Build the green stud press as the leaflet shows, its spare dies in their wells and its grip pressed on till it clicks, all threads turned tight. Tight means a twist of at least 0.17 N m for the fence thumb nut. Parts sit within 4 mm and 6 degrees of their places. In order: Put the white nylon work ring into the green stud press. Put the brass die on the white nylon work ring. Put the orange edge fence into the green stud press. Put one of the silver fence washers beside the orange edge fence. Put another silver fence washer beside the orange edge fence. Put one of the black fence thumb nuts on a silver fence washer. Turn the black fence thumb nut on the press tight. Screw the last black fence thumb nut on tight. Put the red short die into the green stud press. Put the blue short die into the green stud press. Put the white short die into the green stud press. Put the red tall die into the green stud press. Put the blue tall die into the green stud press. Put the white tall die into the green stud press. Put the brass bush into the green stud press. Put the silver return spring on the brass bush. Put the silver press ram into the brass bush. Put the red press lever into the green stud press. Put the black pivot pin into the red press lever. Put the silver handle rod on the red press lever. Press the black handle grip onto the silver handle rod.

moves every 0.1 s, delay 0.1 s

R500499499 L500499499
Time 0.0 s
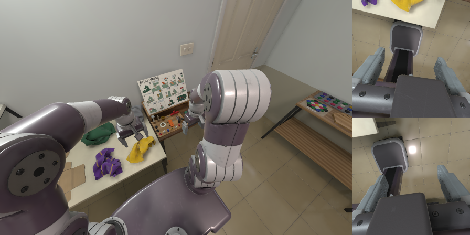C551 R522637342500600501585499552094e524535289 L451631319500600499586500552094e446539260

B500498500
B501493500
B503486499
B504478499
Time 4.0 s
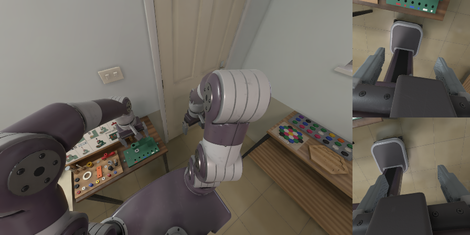C551 R522637342500600501585499552094e524535289 L451631319500600499586500552094e446539260

R500503499e500503500 L500503499e500503500
R500509499e500509500 L500509499e500509500
R500515499e500516499 L500515499e500517500
R499520499e500521500 L499521499e500521500
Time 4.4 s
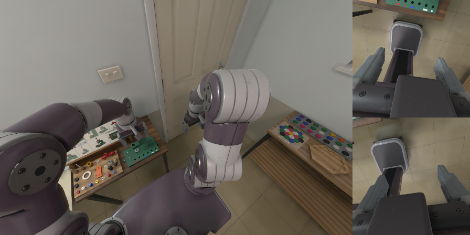C551 R522637342500600501585499552094e524535289 L451631319500600499586500552094e446539260

R499526499e500523503 L499526499e500523502
R499526499e500523503 L499525499e500522502
R500523499e500522501 L500523499e500522500
R500521499e500522500 L500522499e500523500
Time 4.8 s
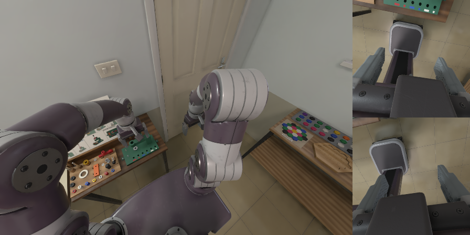C551 R522639342500600501585499552094e524535290 L451632319500600499586500552094e446539260

R500521499e500522500 L500522498e500523500
R500521499e500522500 L500521499e500522500
R500520499e500522499 L500521499e500522500
R500521499e500522500 L500521499e500522500
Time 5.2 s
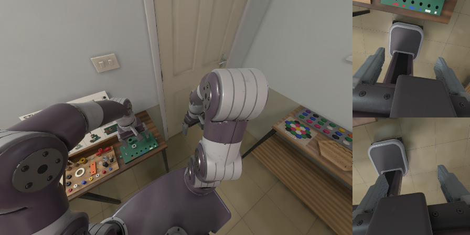C551 R522639342500600501585499552094e524535291 L451632319500600499586500552094e446539261

R499521499e500522499 L499520499e500522499
R499521499e500522499 L499521499e500522500
R500521499e500522500 L500522499e500522500
R500520499e500521500 L500521499e500522500
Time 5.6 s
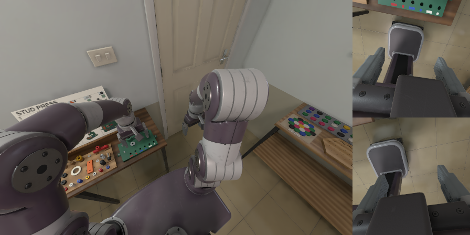C551 R522639342500600501585499552094e524535291 L451632319500600499586500552094e446539261

R500517499e500521497 L500516499e500521498
R499511499e500517495 L499510499e500516497
hold
hold
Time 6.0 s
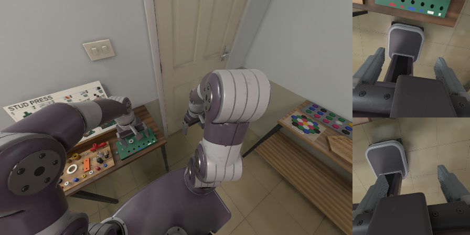C551 R522637342500600501585499552094e524535289 L451630319500600499586500552094e446539260

R500499499 L500500499
hold
hold
L489505497502499500500
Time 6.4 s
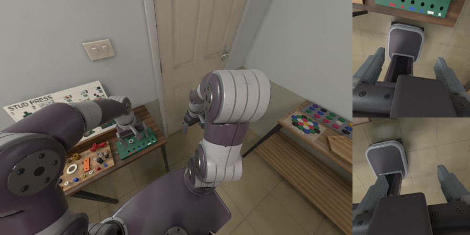C551 R522637342500600501585499552094e524535289 L451631319500600499586500552094e446539260

L477510495504498500495
L464514493506498500500
L456517492508498501497
L451520491510497503500
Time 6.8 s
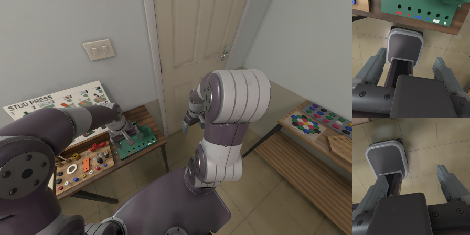C551 R522637342500600501585500552094e524535289 L438636317500600507584496554086e442538257

L449521491510496504497
L448521491510497505500
L447520491510497507496
L446521491510496508500
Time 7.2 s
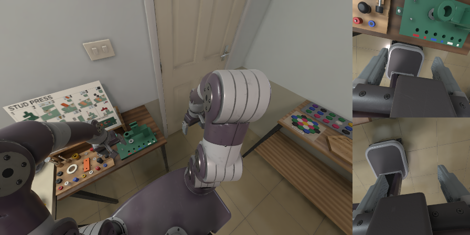C551 R522637342500600501585500552094e524535289 L416645314494597521582493557079e435539256

L446521491510496509497
L446520490509496510500
L445520489509495511497
L444520489508494511500
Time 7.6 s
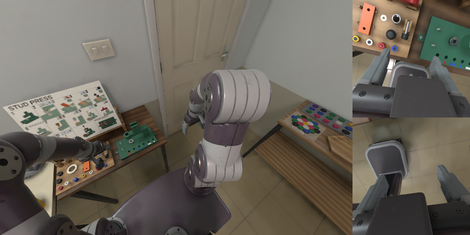C551 R522637342500600501585500552094e524535289 L395654311480592533579495561073e427543258

L443520488507494511496
L442519487507494511500
L443519487507494511497
L445520488507495510500
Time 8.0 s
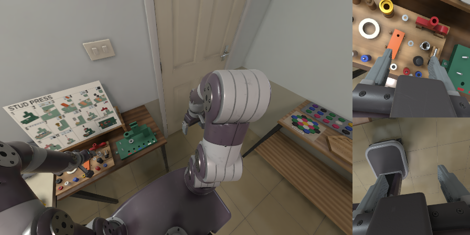C551 R522637342500600501585500552094e524535289 L372663306465585540574500567066e414551262

L446520489508495509497
L448519490508495509500
L452518490508495508500
L464518492506497506500
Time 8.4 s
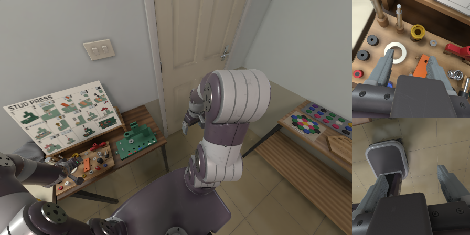C551 R522637342500600501585499552094e524535289 L351671302453575546570500572063e399563262

L477518495504498504500
L489511498
hold
hold
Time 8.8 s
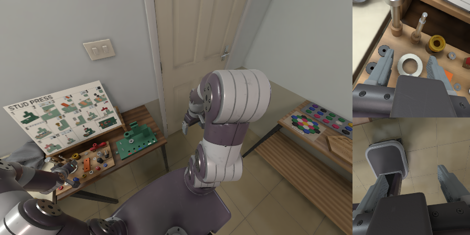C551 R522637342500600501585499552094e524535289 L345676301450572547568500573063e394569261

hold
hold
hold
L501499499
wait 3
L502504500
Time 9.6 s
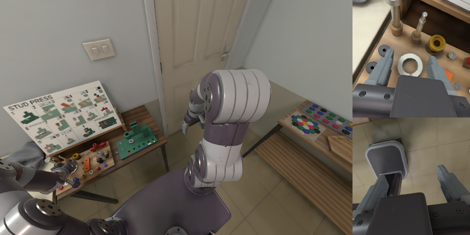C551 R522637342500600501585499552094e524535289 L345676301449572547568500573063e393569262

L504509499
L504511499
L502508499
L501506500
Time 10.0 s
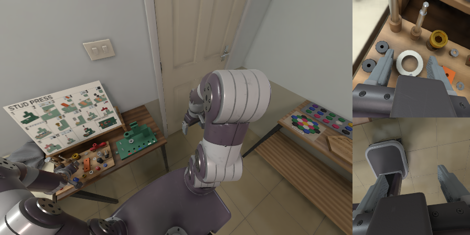C551 R522637342500600501585499552094e524535289 L346680301449572547568500573063e393571262

L500505500
hold
hold
L501499499
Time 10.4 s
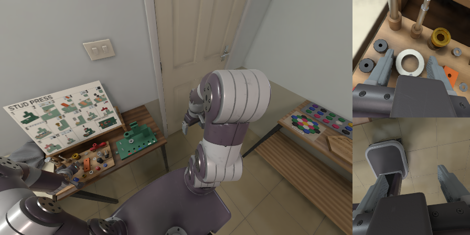C551 R522637342500600501585499552094e524535289 L346682301449572547568500573063e392573263

L501499499500501500481
hold
L500499499500500500500
hold
hold
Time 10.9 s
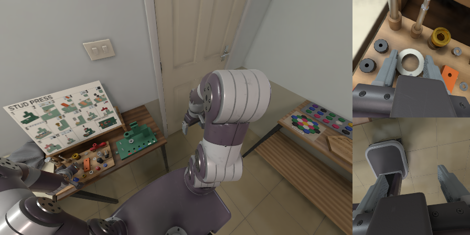C551 R522637342500600501585499552094e524535289 L346682301450572547569500573049e391573263

hold
L501495499
L502490500
L508481503500502500500
L517475507500505500500
L532475514500510500500
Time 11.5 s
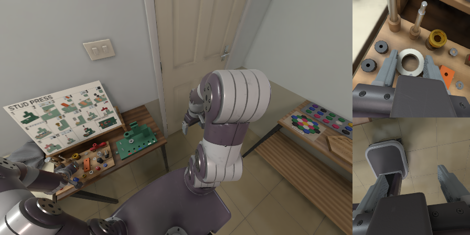C551 R522637342500600501585499552094e524535289 L348677302451572548570500571049e396567262

L545479520500515500500
L552483523500517500500
L553485524501518500500
L555488524501518500500
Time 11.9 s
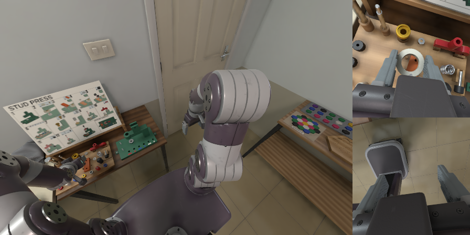C551 R522637342500600501585499552094e524535289 L366668310461572557583501556049e406560264

L556491524501518499500
L556495524500518499500
L556500524500519499500
L556505523501519500500
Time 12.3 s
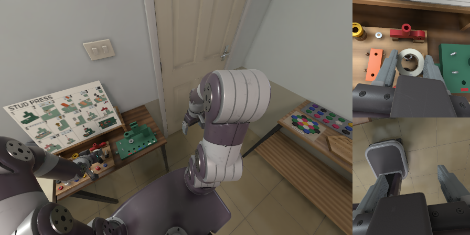C551 R522637342500600501585499552094e524535289 L388665320476572565594501534049e415557268

L555509523501518500500
L555512523500518499500
L553514524500517499500
L545515529501515499500
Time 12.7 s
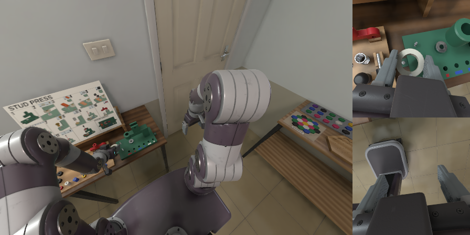C551 R522637342500600501585499552094e524535289 L410670330493572569600500510049e422561277

L535515534501511500500
L522514534500507500500
L511510528
L504505516
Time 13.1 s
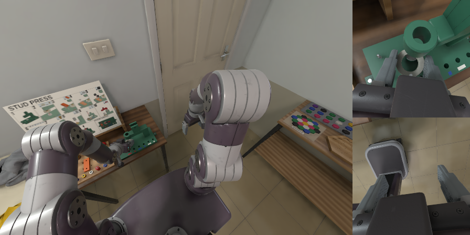C551 R522637342500600501585499552094e524535289 L422676343502572569600500497049e427568286

hold
hold
hold
hold
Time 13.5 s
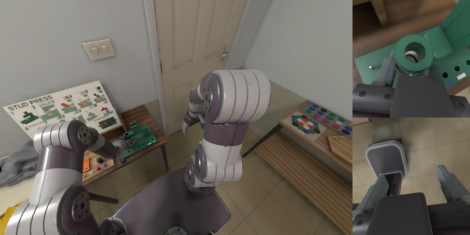C551 R522637342500600501585499552094e524535289 L423677346502572569600500496049e427569287

hold
hold
L499500499
hold
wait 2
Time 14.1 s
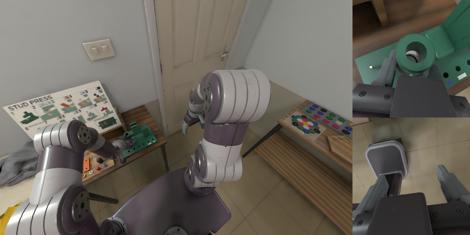C551 R522637342500600501585499552094e524535289 L423677346502572569600500496049e427569287

hold
L498499499500501500500
L498500499
L498502499
L500504499
L500504499
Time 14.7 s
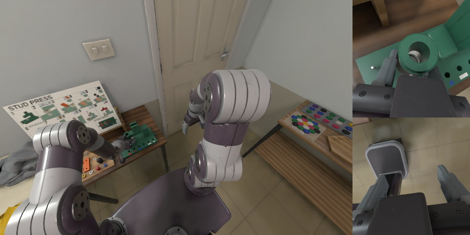C551 R522637342500600501585499552094e524535289 L422678346503572569600500495049e426570287

L500504499
L500505499
L500505499
L500505499
